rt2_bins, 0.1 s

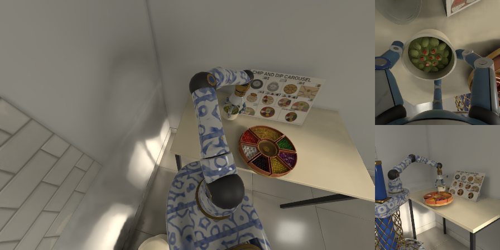R 494 -309 92, -1 0 -100, -99 -11 1, 97, tips 0 -78 145, 39 23 147, -40 24 147. Base. Camera 10 131 774, 55 -16 -82, -27 -96 0

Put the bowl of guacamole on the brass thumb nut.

0 110 123 137 129 128 124 107 128 128 128 128 128 128 128 128 128 128 128 128
